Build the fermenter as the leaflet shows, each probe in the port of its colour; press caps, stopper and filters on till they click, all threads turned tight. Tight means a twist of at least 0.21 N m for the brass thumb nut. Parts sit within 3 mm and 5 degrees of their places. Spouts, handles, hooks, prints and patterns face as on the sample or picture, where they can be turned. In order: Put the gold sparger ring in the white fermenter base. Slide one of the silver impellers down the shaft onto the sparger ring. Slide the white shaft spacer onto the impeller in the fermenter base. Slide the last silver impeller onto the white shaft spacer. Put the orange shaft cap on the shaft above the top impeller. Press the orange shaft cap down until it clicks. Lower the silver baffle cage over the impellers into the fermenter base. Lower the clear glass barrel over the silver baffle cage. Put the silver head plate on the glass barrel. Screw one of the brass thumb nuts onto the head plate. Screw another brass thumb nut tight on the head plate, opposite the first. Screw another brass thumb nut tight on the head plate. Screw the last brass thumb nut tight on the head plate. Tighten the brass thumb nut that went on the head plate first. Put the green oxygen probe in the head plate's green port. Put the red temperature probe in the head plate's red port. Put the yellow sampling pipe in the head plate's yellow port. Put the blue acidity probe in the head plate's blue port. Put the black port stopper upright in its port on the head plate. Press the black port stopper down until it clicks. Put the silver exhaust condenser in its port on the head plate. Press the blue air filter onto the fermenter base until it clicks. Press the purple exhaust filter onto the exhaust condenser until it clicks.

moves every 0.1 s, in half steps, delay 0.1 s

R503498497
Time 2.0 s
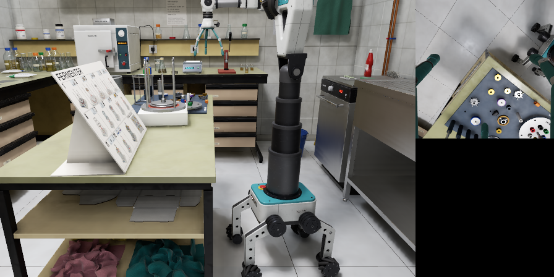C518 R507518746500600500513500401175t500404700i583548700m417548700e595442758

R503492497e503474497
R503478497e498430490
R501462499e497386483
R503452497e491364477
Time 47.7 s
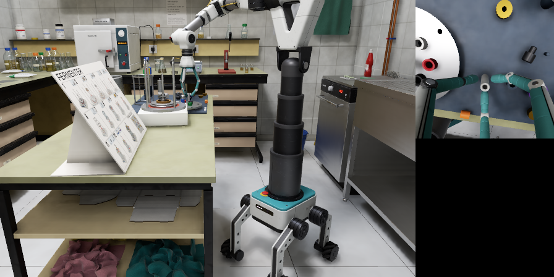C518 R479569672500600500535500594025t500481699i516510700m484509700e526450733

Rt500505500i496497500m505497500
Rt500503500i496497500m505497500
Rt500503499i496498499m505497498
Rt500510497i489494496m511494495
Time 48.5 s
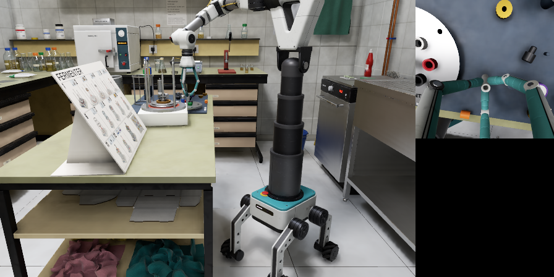C518 R479569672500600500535500594009t500491698i510505699m489507699e526450733

Ri481490491m521487490
Ri480490492m522487490
Rt500515494i480490491
Rm522486489
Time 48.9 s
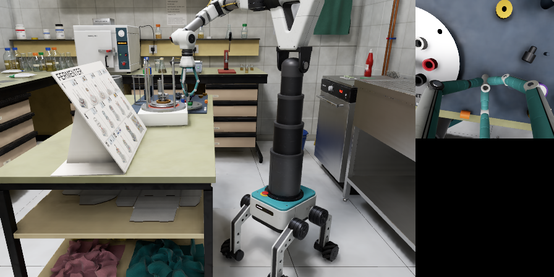C518 R479569672500600500535500594009t500491698i510505698m489506699e526450733

R503490500
R503478500e514502508
R501460496m522487490e521504510
R497440489
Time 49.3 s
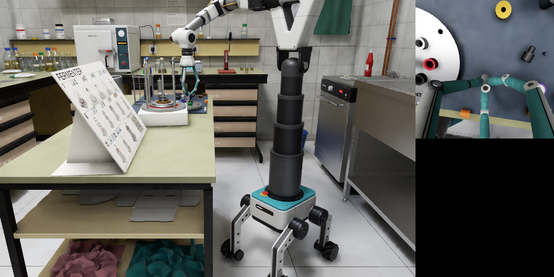C518 R479567672500600500535500594009t500491698i510506698m489506699e527450733

R485428469
R468426441
R452428409
R438430386
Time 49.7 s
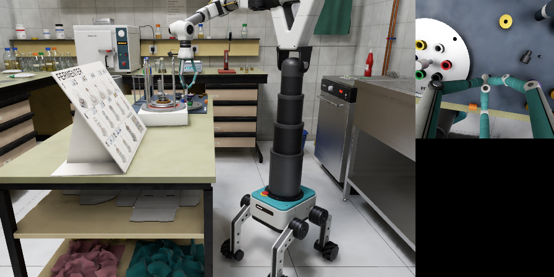C518 R476556667499600500535501594009t500491698i510506698m489506699e528451734

R432430375500500497500
R429432372
R432432369
R436430368
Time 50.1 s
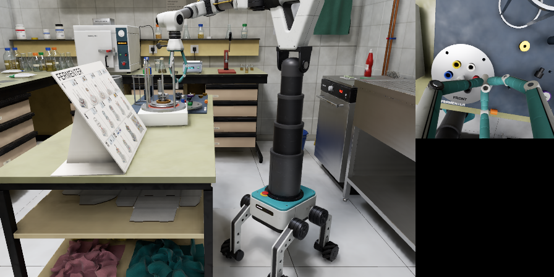C518 R464546648501600500535500594009t500491698i510506698m489506699e510451724

R442428365
R451426363
R464422362
R477420360500502500500
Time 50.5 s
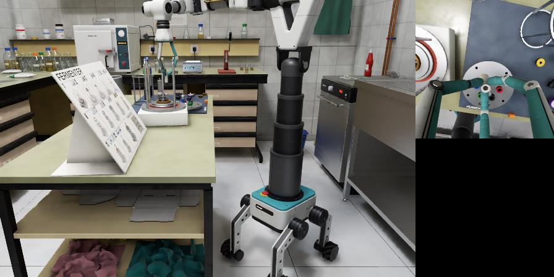C518 R454534626501600500535500594009t500491698i510506698m489506699e493451708

R492418362i480490491m523488489
R504416361
R516418360e452456389
R525422360499500499500
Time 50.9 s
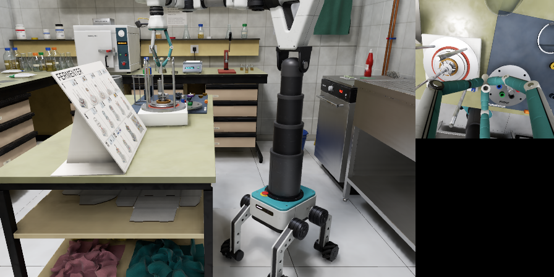C518 R452522603501600500536500593009t500491698i510506698m489507699e482449689

R528442365
R528472377
R524504403
R516524440
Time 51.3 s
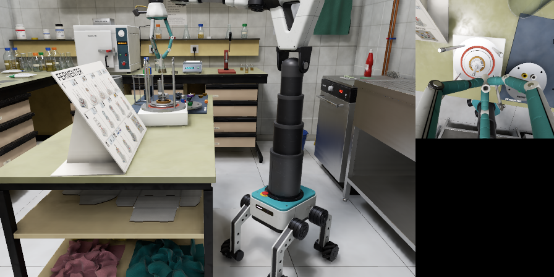C518 R455513582502600500536499593009t500492698i510506698m489507699e475442670

R510526473
R504518493
hold
hold
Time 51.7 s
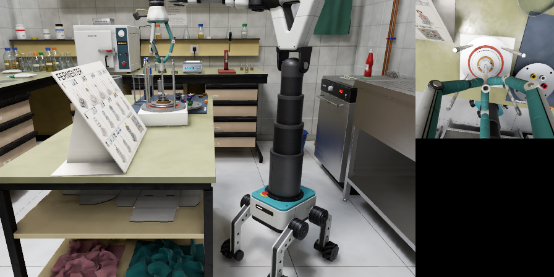C518 R456517576502600500536500593009t500492698i510506698m489507699e473443664

hold
hold
Rt499514495i480491492
hold
R504496501
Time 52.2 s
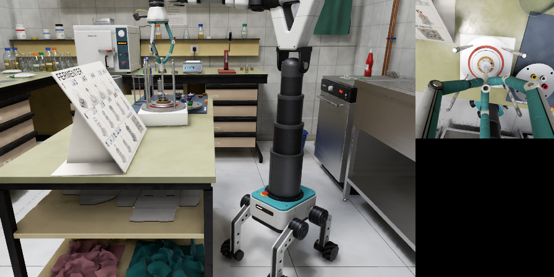C518 R456518576502600499536500593009t500492698i510506698m489507699e473444664

hold
hold
R506496500
hold
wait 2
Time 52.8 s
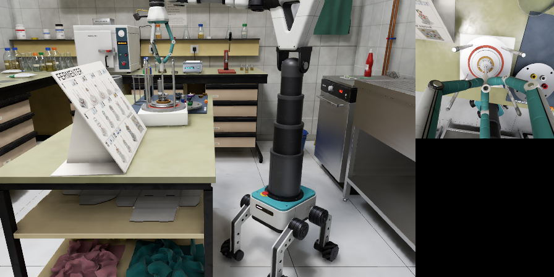C518 R457517576502600499536500593009t500492698i510506699m489507699e473444664

R503502500503500500500
R503506500504500499500
R504508499
R504508499504500499500
hold
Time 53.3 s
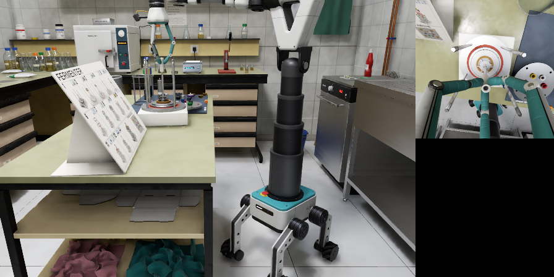C518 R457518577503600501536498593009t500492698i510506699m489507699e473444663

R503502500503500500500
R503504500
R503508500
R503510500
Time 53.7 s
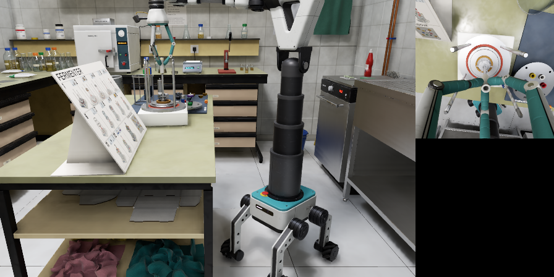C518 R457519577503600502536497593009t500492698i510506699m489507699e473444662

R503512500
hold
hold
Rt499513495m524488488
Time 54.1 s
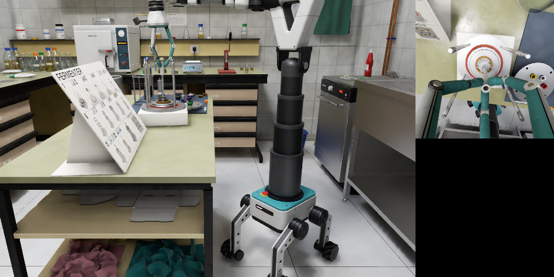C518 R457522577503600503536497593009t500492698i510506699m489507699e473445662

hold
hold
R504508499
R504520499
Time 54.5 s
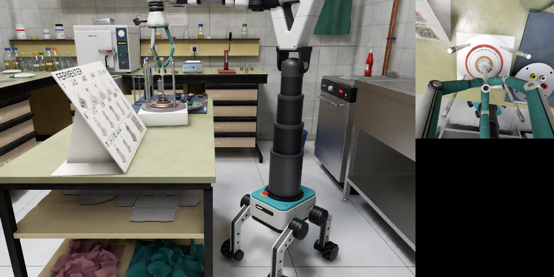C518 R457522577503600502536497593009t500491698i510506699m489507699e473445662

R504540499
R503556500
R503568500e499522496
R504572501
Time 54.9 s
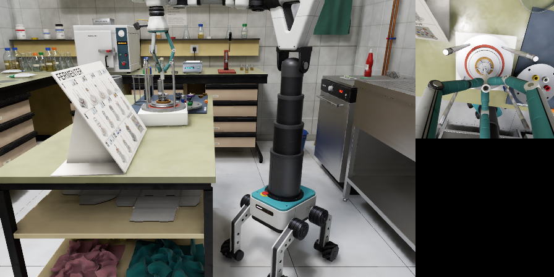C518 R457527576503600503536496593009t500491698i510506699m489507699e472447661

R503560500
R503548500
R503534500
R503522500t499513495m524488489
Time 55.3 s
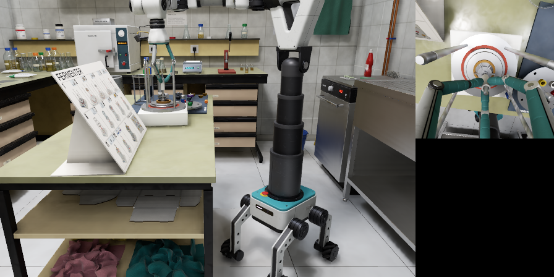C518 R457538577503600503536496593009t500491698i510506699m489507699e472451661

R504512499t499513495
Rt499513495
Rt499513495
R503498500t499513495
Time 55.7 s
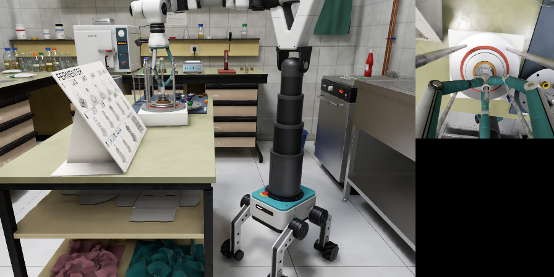C518 R457541576503600502536496593009t500492698i510506699m489507699e472452660

Rt499513495
Rt499513495
Rt499506498i490495496m512493495
Rt500500501i500500501m500500501
Rt500499500i501500500m499500500
Rt500499500i501501500m499501500
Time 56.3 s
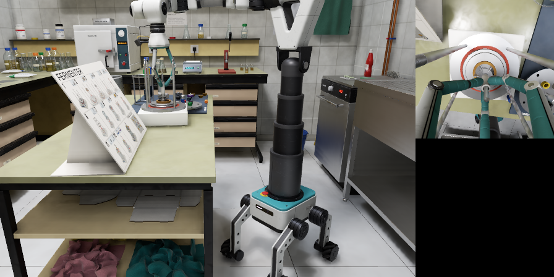C518 R457541577503600502536497593012t500490699i511507699m488508700e472452660

Rt500498499i501501499m499501499
Rt500497500i502501500m498501500
Rt500493500i504502500m496502500
Rt500493501
